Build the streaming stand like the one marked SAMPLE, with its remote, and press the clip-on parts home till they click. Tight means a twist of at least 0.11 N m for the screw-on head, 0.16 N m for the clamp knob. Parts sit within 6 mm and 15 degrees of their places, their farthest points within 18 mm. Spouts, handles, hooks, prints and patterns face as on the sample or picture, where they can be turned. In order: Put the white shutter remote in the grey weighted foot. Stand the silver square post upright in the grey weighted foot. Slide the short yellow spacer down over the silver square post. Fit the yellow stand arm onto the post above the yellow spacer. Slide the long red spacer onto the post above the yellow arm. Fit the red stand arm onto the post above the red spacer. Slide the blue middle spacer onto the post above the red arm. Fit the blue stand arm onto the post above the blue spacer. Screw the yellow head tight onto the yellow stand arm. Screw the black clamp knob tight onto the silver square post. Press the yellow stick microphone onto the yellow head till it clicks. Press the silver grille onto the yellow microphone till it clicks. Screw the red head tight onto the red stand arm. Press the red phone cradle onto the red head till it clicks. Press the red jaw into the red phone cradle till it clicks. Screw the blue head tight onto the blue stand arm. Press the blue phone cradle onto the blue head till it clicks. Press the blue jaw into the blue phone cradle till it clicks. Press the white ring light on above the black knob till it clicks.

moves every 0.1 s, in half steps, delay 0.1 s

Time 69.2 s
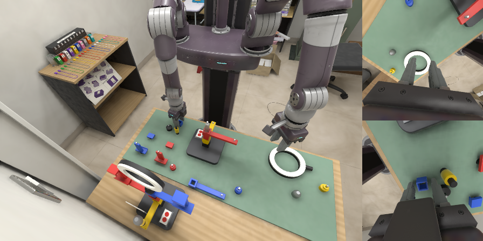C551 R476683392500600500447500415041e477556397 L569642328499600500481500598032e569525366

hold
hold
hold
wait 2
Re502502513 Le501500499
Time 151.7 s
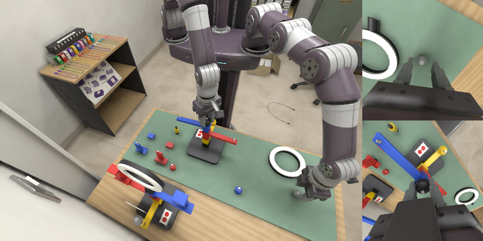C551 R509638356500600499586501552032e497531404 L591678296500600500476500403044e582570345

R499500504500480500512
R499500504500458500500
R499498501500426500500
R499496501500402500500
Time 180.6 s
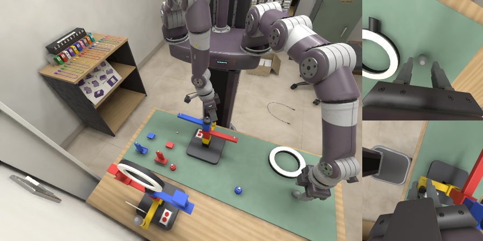C551 R521661378524596486508484402020e503537397 L591678297500600500476500403044e582570345

hold
hold
hold
hold
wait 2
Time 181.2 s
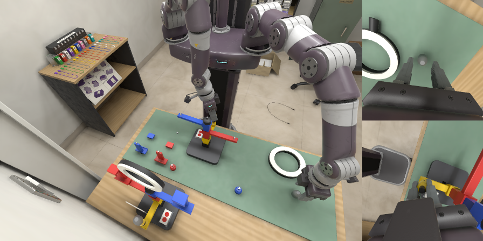C551 R521661378524596486508484402020e503537397 L591678297500600500476500403044e582570345

hold
hold
hold
hold
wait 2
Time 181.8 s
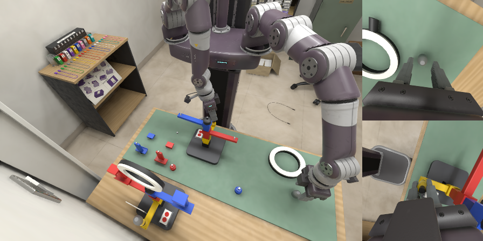C551 R521661378524596486508484402020e502537397 L591678297500600500476500403044e582570345

R500502494510500495500 L497520500
R498490493518500492500 L496540499
R497484492520498491500 L496546499
R496484493517498491513 L497534500
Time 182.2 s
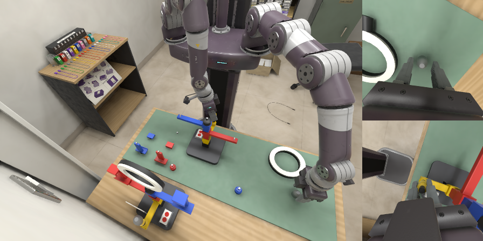C551 R520659377528596494508492401020e501536396 L590684296500600500476500403044e582574345

R496488499510498495500 L499518504
R496490502 L499506504499500499460
R499476504 L499498504499500499460
R499458504 L499498504500502500473
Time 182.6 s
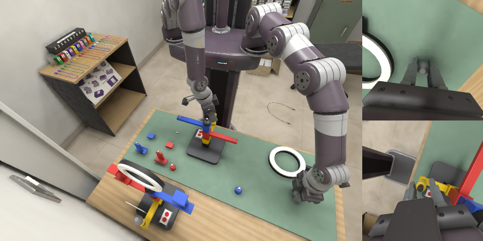C551 R520656376530595500509498400033e498535395 L590688296500600500476500403027e582579345

R495442506497502500500
R488438507493504499500 L500498503500500500500
R475456509484510499500
R461478510480516501500
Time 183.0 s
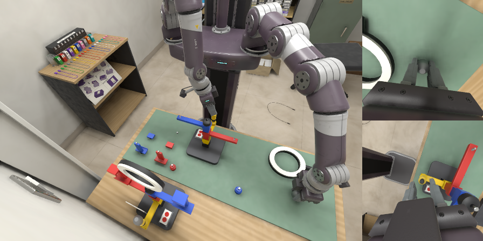C551 R518645377531595496506494400033e496525400 L590688297500600500476500403026e582579345

R451490512477518504500
R442492506473520505500 L497488503
R433496498468526505500 L499476504
R425496493465530508500 L497466506
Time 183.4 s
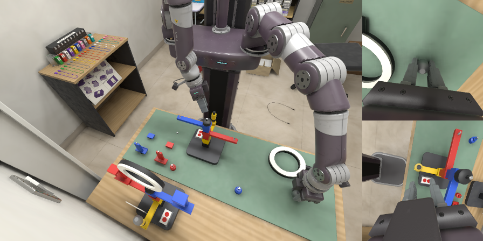C551 R508642378527593476493477403033e491520405 L590686297500600500476500403026e582579345

R410496487462536511500 L488452516500504500500
R391494485455544516500 L471430533500508500500
R372494487469548518500 L455414554500514500500
R363496497500550514500 L441414571500518500500
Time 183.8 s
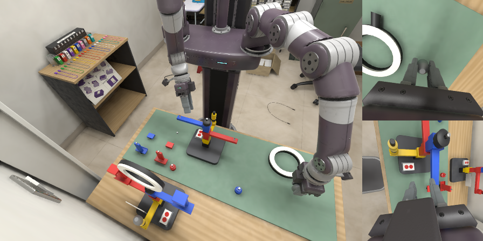C551 R488642376509584446471451418033e484524406 L587675301500600499472499404026e580566345

R367502501528548505500 L433424583500522500500
R371506506548546496500 L428438589503524500500
R398502506549538491500 L436458580503520500500
R434498504534524493500 L455478557501514501500
